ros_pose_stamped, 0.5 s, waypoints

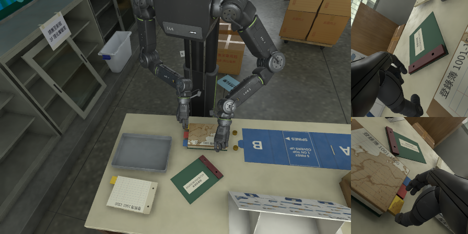R 334 99 849, 0 0 -100, 94 34 0, 46, tips 13 10 105, 20 69 105, 5 69 105, -8 34 56, -18 33 50. L 406 316 850, 11 25 -96, -99 5 -10, 29, tips 13 -11 91, 13 -68 91, 5 -36 62, -8 -33 56, -18 -33 50. Base. Camera 946 424 1720, -55 -35 -76, -45 89 -8
right_pose: {position: {x: 0.3336, y: 0.0986, z: 0.8486}, orientation: {x: 0.575, y: 0.818, z: -0.001, w: 0.003}}
right_gripper: {position: 0.0463}
right_thumb: {thumb_x: 0.0127, thumb_y: 0.0099, thumb_z: 0.1047}
right_index: {index_x: 0.0195, index_y: 0.0690, index_z: 0.1052}
right_middle: {middle_x: 0.0054, middle_y: 0.0686, middle_z: 0.1053}
right_ring: {ring_x: -0.0080, ring_y: 0.0336, ring_z: 0.0555}
right_little: {little_x: -0.0179, little_y: 0.0325, little_z: 0.0498}
left_pose: {position: {x: 0.4061, y: 0.3160, z: 0.8504}, orientation: {x: -0.688, y: 0.713, z: 0.055, w: 0.127}}
left_gripper: {position: 0.0289}
left_thumb: {thumb_x: 0.0130, thumb_y: -0.0106, thumb_z: 0.0907}
left_index: {index_x: 0.0131, index_y: -0.0678, index_z: 0.0913}
left_middle: {middle_x: 0.0051, middle_y: -0.0365, middle_z: 0.0621}
left_ring: {ring_x: -0.0081, ring_y: -0.0334, ring_z: 0.0556}
left_little: {little_x: -0.0181, little_y: -0.0327, little_z: 0.0501}
base: {forward: 0.0000, left: 0.0000, turn_left: 0.000}

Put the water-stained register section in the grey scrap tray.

right_pose: {position: {x: 0.3334, y: 0.0989, z: 0.8457}, orientation: {x: 0.576, y: 0.818, z: -0.002, w: 0.002}}
right_gripper: {position: 0.0465}
right_thumb: {thumb_x: 0.0127, thumb_y: 0.0100, thumb_z: 0.1047}
right_middle: {middle_x: 0.0049, middle_y: 0.0683, middle_z: 0.1053}
right_ring: {ring_x: -0.0080, ring_y: 0.0336, ring_z: 0.0556}
right_little: {little_x: -0.0173, little_y: 0.0324, little_z: 0.0491}
left_pose: {position: {x: 0.3243, y: 0.3316, z: 0.8456}, orientation: {x: -0.806, y: 0.592, z: 0.008, w: 0.013}}
left_gripper: {position: 0.0294}
left_thumb: {thumb_x: 0.0131, thumb_y: -0.0106, thumb_z: 0.0907}
left_index: {index_x: 0.0131, index_y: -0.0679, index_z: 0.0914}
left_middle: {middle_x: 0.0051, middle_y: -0.0365, middle_z: 0.0622}
left_ring: {ring_x: -0.0082, ring_y: -0.0334, ring_z: 0.0555}
left_little: {little_x: -0.0180, little_y: -0.0327, little_z: 0.0502}
base: {forward: -0.0001, left: 0.0000, turn_left: 0.000}
